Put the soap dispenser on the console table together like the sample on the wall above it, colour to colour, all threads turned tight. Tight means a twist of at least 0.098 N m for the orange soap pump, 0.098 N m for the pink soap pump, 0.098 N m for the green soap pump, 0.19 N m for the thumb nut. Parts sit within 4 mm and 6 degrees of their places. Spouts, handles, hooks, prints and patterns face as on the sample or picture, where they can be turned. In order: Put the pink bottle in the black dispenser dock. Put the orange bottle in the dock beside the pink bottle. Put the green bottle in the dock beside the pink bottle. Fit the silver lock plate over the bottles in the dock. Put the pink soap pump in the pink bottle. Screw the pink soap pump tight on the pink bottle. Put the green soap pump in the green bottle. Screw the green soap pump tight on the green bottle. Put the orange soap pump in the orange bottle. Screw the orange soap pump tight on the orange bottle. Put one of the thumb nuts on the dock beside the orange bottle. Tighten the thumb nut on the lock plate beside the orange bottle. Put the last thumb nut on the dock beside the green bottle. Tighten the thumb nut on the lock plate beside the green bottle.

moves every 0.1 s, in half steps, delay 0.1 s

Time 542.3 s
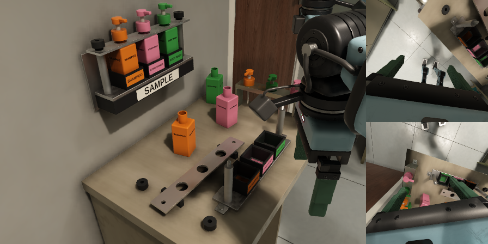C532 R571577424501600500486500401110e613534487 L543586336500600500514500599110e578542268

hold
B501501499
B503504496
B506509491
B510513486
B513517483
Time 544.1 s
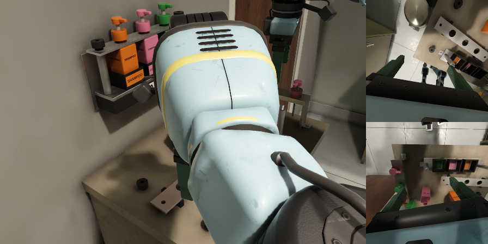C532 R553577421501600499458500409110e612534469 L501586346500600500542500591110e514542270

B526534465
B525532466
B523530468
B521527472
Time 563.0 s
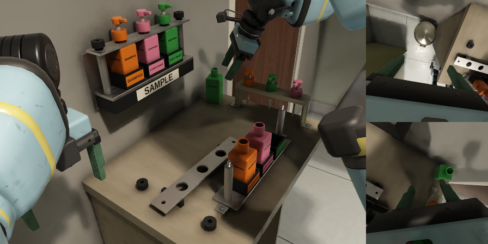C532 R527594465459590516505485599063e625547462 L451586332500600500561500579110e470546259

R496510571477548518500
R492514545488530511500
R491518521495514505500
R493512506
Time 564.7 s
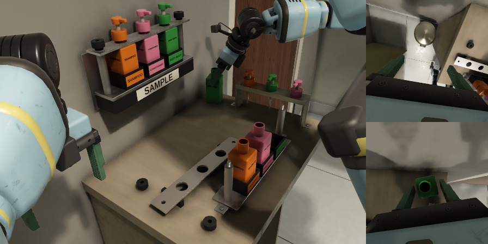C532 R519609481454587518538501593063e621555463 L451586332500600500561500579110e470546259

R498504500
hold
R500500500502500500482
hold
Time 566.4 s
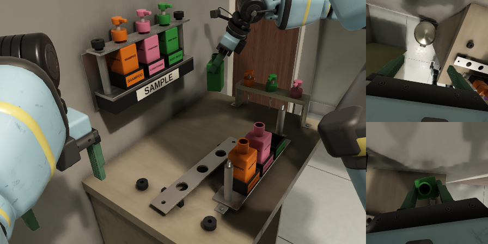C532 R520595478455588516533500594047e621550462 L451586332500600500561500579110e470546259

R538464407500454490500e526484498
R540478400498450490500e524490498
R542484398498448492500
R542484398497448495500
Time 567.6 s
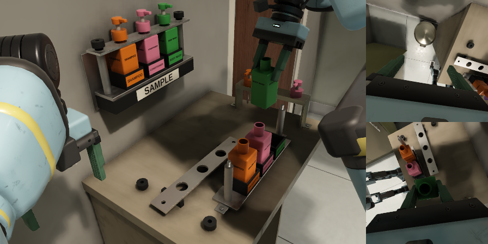C532 R545579415467589468431500572047e632546461 L451586332500600500561500579110e470546259

R510570471497486503500
R504558491
R501536498
R500516500
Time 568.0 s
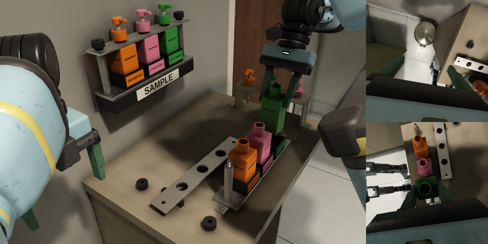C532 R548592406469587461421500561047e633552462 L451586332500600500561500579110e470546259

R500506500
hold
hold
R500508500498498499500
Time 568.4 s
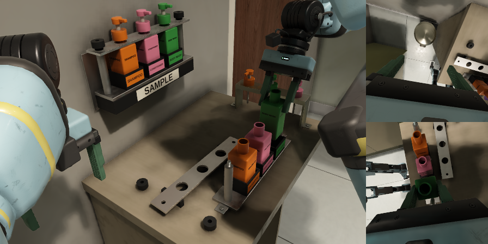C532 R548594406469587461421500561047e633553462 L451586332500600500561500579110e470546259

R500518500
R500528500
R500534500500498500500
R502534500e500506500
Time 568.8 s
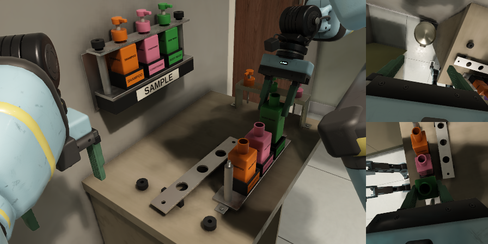C532 R548598406470587460421501561047e633555462 L451586332500600500561500579110e470546259

R500532500
R500526500
R500520500
R500514500
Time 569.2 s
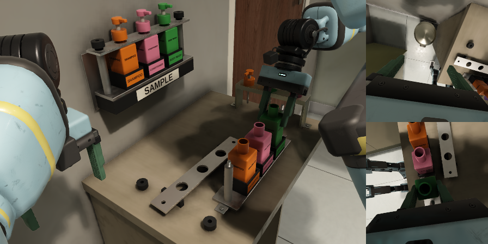C532 R548605406471587460420501560047e633557463 L451586332500600500561500579110e470546259

R500512500
R500508500
hold
hold
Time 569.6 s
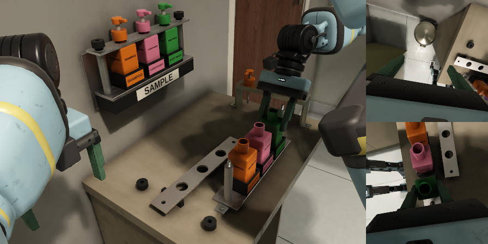C532 R548607406470587460420501560047e633558463 L451586332500600500561500579110e470546259

R500502500500500500512
hold
hold
hold
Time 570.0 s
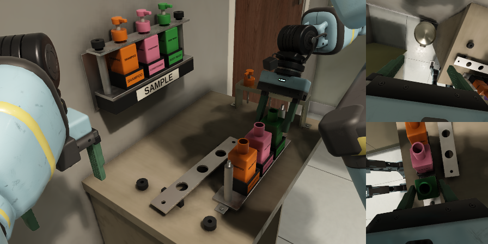C532 R548608406470587460420501560059e633558463 L451586332500600500561500579110e470546259

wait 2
R503490503
R507476511
R513456520
R514440523502502500500
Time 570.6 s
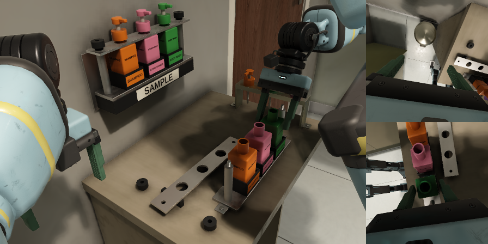C532 R549605407470587460420501560059e634557462 L451586332500600500561500579110e470546259

R495432514507502494500
R468436495512502489503e436454501
R440460473515502486500e394446496
R424486456517502486500e372452487
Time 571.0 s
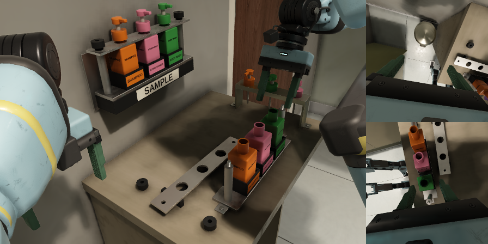C532 R547592410473589464421501561062e631551462 L452586332500600499561501579110e470546259

R418500448517502486500e362456473
R418504448517504486500e365462460
R418502448518504488500e373462448
R418502449518504488500e383466439
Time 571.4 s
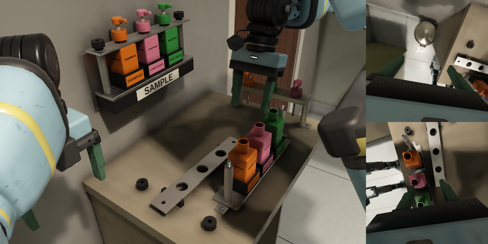C532 R530590400484596476422502563062e601541457 L451586332500600499561501579110e470547259

R418502449518504488500e386474428
R418506448518502488500e392480419
R420516449516502488500
R427530453516502488500
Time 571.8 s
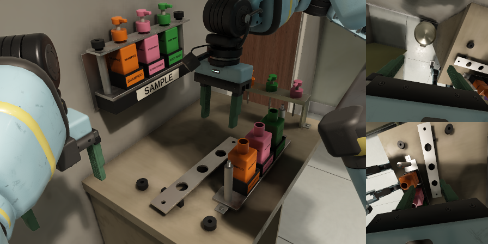C532 R512591389493599490424502565062e576535441 L451586332500600499561501579110e470546259

R445558466513502493500
R464580478507502496500
R482586492
R494578499502500500500
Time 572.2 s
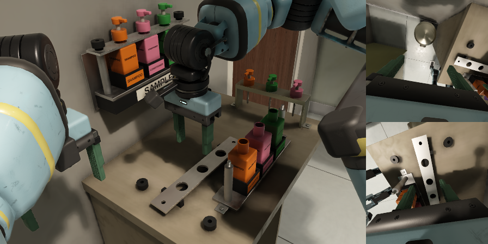C532 R499602381501600499425501566062e560540427 L451586332500600500561500579110e470546259

R500556500
R502534500
R500516500
hold
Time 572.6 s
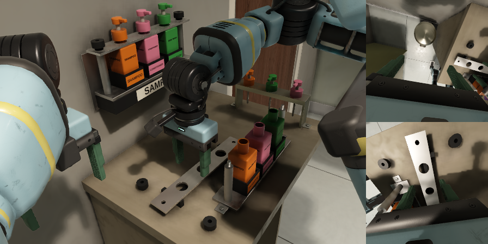C532 R499615380501600500425501566062e558546426 L451586332500600500561500579110e470546259

hold
hold
R502506500498500500500
R500516502
R500528502
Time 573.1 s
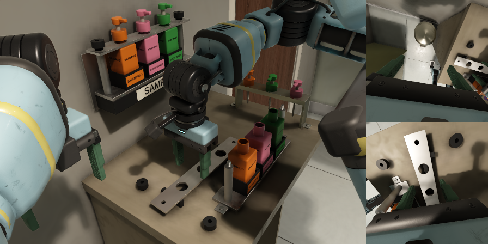C532 R499616380501600499425501566062e558547427 L451586332500600500561500579110e470546259

R500534500e498510500
R500530498
R500520500
R500510500
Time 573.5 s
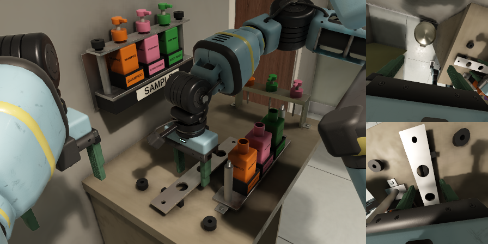C532 R499623380501600499425501566062e557550427 L451586332500600500561500579110e470546259

hold
hold
R500500500500500500478
hold
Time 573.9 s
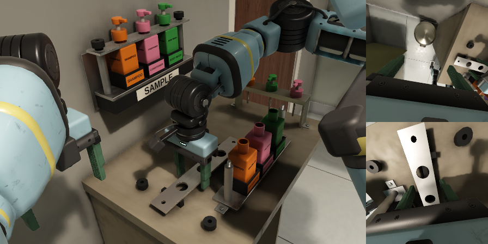C532 R499624381501600499425501566062e557550427 L451586332500600500561500579110e470546259

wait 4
R500500500500500500492
hold
hold
hold
R500500500500500500504
hold
hold
R500490500
R500478500
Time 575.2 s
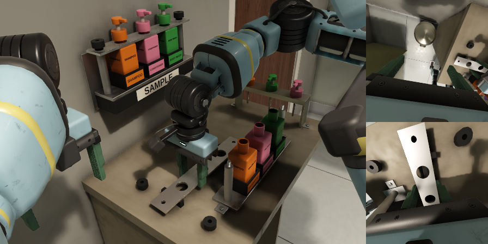C532 R499624381501600499425501566045e557550427 L451586332500600500561500579110e470546259

R502456500
R504434501
R515418503500498500500
R530414503
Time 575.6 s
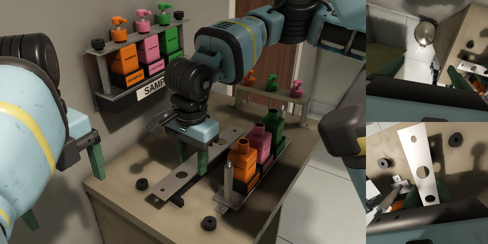C532 R499613381500600499425501566045e559546427 L451586332500600500561500579110e470546259

R547420507500498500500
R560426510500496498500
R571436512500496498500e551454533
R579444512500496498500
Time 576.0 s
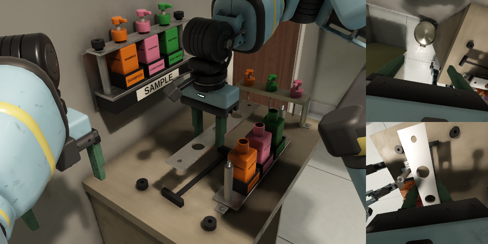C532 R510595382500600498423501564045e566536433 L451586332500600500561500579110e470546259

R585452513500496500500
R583464511500496500500
R566500509
R543532508501498498500
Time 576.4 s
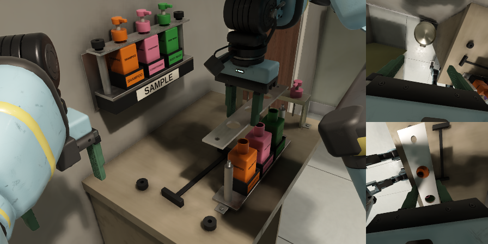C532 R528587385499600498422500562045e579528441 L451586332500600500561500579110e470546259

R522538505
R506528501
hold
R500504500
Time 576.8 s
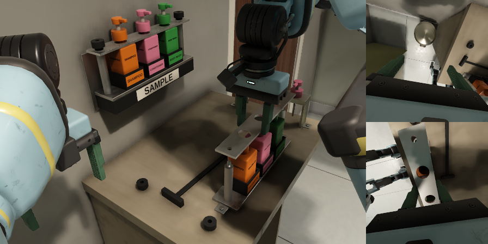C532 R532594385500600499421501562045e582531444 L451586332500600500561500579110e470546259

hold
hold
R500508500
R500514500
R500518500
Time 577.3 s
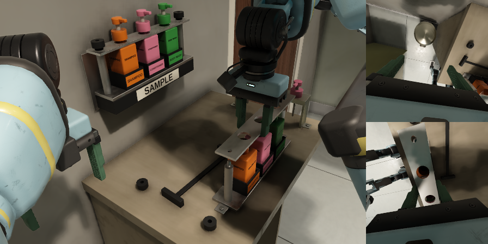C532 R532595385500600499421501562045e582532444 L451586332500600500561500579110e470546259

R498520500
R500520500
R500518500e498504500
R500516500e498504500
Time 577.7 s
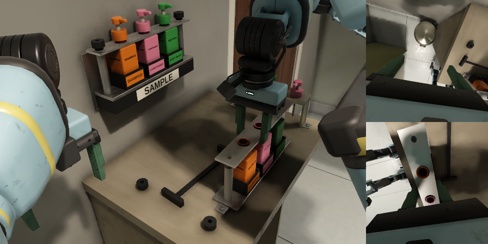C532 R532599385500600499421501561045e581534444 L451586332500600500561500579110e470546259

R500514500e498504500
R500512500e498504500
R500510500e498504500
R500506500e498504500
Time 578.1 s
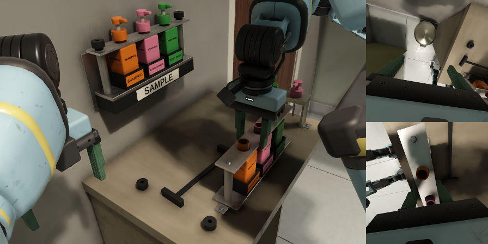C532 R532602385500600499421501562045e580535444 L451586332500600500561500579110e470547259

hold
hold
R500502500500500500513
hold
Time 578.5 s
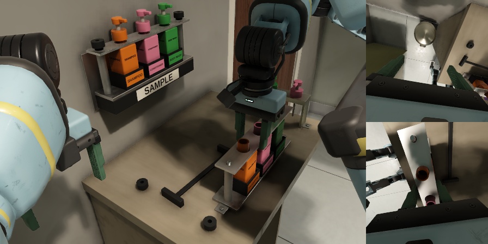C532 R532603385500600499421501562046e580536444 L451586332500600500561500579110e470546259

hold
hold
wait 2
R500488500
R500474502
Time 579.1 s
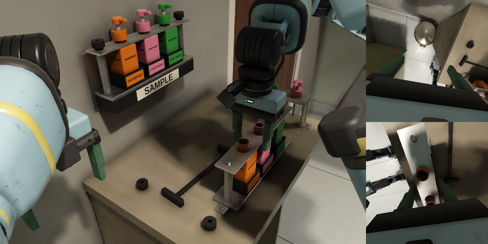C532 R532603385501600499421501562058e580536444 L451586332500600500561500579110e470546259

R509456510500496500500
R519446526500492500491
R539458552500486498500e561488531
R555482575500478498500e585504546
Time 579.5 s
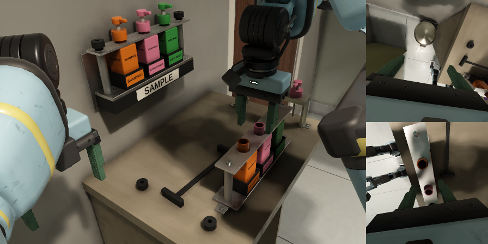C532 R535593390500600499419501558049e584533446 L451586332500600500561500579110e470546259

R561492586500476500500e598516549
R563494586500476500500e600520542
R563492584500476500500
R563492586500476500500
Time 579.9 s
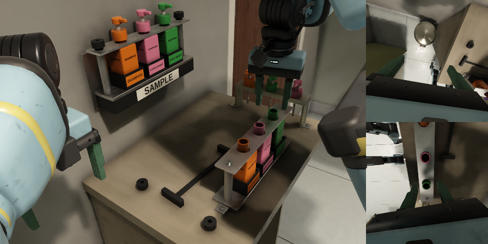C532 R549591408500600498409501542049e605535456 L451586332500600500561500579110e470546259

R561494586501476498500
R561494586501474498500
R561492584501474498500e596526504
R561492582500476500500e594524496
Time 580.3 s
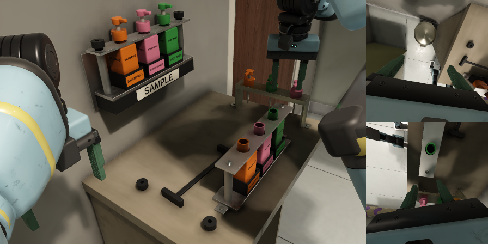C532 R562590427501600498403501524049e628542461 L451586332500600500561500579110e470546259

R555496575500478500500
R548502565501482498500
R531512542501488498500
R512518518
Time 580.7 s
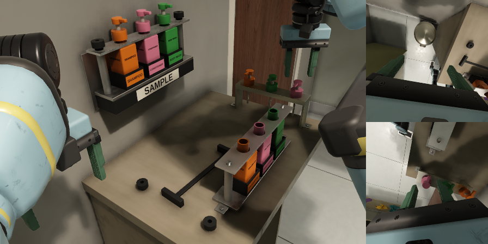C532 R574589442501600499400501510049e646548459 L451586332500600500561500579110e470546259

R501514506
hold
hold
hold
R500508498500498502500
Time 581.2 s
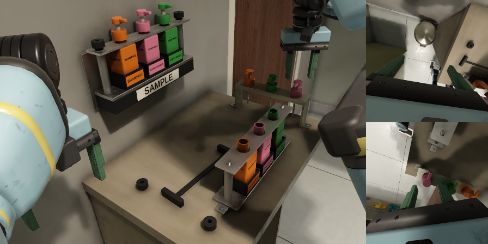C532 R575592443502600499400502509049e648550459 L451586332500600500561500579110e470546259

R500518498
R500528500
R500538500
R500542500500500502500
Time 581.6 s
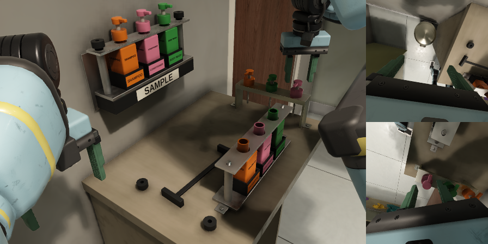C532 R575595443501600499400501508049e648551459 L451586332500600500561500579110e470546259

R500538500
R500530500
R500522500
R500512500
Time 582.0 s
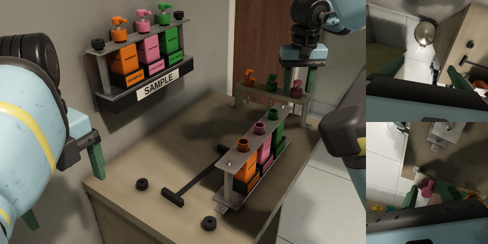C532 R575603443500600499400500508049e649554459 L451586332500600500561500579110e470546259

hold
hold
R500500500500500500480
hold
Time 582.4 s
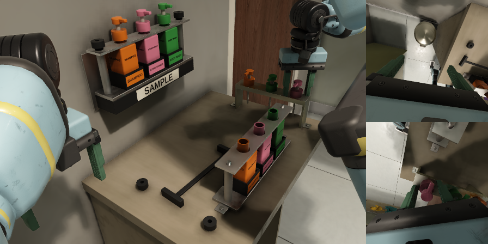C532 R575605443500600499400500508048e649555459 L451586332500600500561500579110e470546259

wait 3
R500500500500500500494
hold
hold
R500488500
R500472500
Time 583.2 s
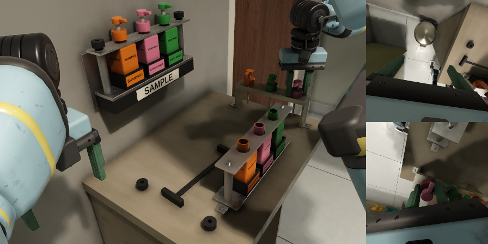C532 R575605443500600499400500508032e649555459 L451586332500600500561500579110e470546259

R500446500e493476497
R500424498500498500500
R493410489500488500500
R484414477500472498500
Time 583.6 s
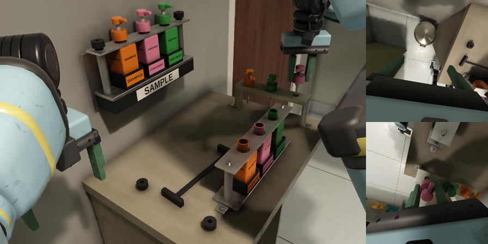C532 R574592442500600499400500506032e649551459 L451586332500600500561500579110e470546259

R467440454500444498500
R451470433500420500500e429462504
R445484425500408500500
R443486423498406500500
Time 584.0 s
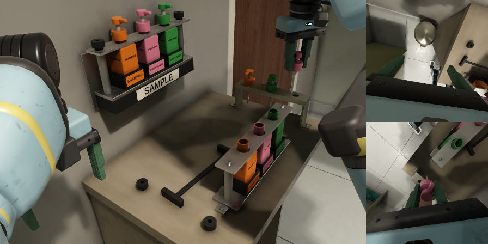C532 R566580431501600500408500460032e637543460 L451586332500600500561500579110e470546259

R443486423498406500500e413476496
R445486425498406500500e409478489
R445484423498406500500e406482483
R445484423498406500500e402488478
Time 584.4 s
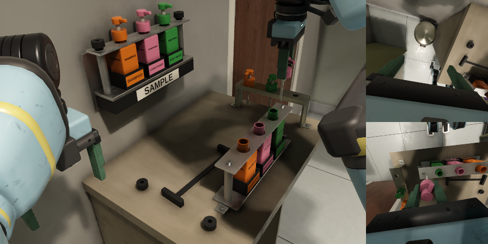C532 R554577415501600499458499409032e618537459 L451586332500600499561501579110e470546259

R445484425499406502500e409486472
R448486428499410502500
R454492437500422500500
R463498449500436500500
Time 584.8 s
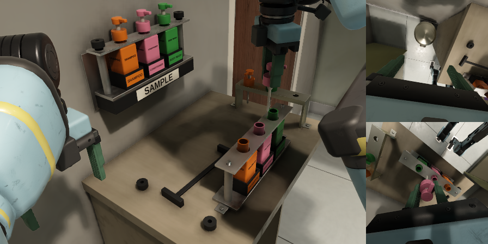C532 R542574399501600498525498403032e597535453 L451586332500600500561500579110e470546259

R479508470498460500500
R491516488498482500500
R497512497
hold
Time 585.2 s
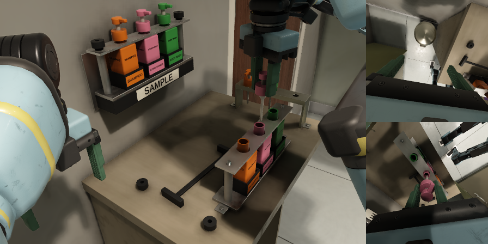C532 R538576393502600498549497413032e587537449 L451586332500600500561500579110e470546259

hold
hold
R499508502502502501500
R499518502e502500501
R500532500
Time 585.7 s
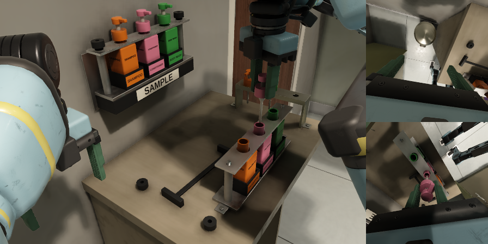C532 R537577393501600499549499413032e587537449 L451586332500600500561500579110e470546259

R500540500
R498546500
R498544500
R500534500
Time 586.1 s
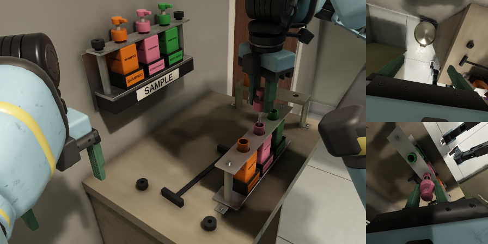C532 R537586393501600499548499413032e587541451 L451586332500600500561500579110e470546259

R502522500
R500512500500500502500
R500504500
hold
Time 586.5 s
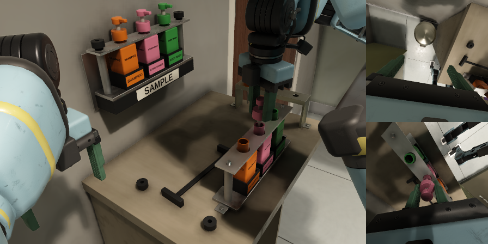C532 R537590393500600499548499413032e587544451 L451586332500600500561500579110e470546259

hold
R500508500500500498500
R500516500
R500520500e500506502
R500520500e500506502
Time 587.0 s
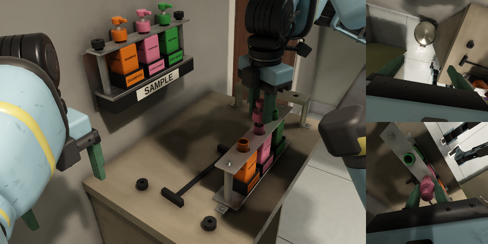C532 R537592393501600499548498413032e586545451 L451586332500600500561500579110e470546259

R500518500e500508502
R500518500e500508502
R500516500
R500512500
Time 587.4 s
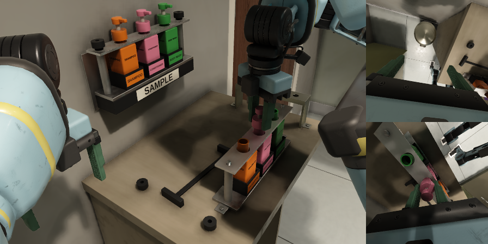C532 R537596393501600499548499413032e586547452 L451586332500600499561500579110e470547259

hold
R500502500500496500500
R500502500498486500500
R500502500498480500500
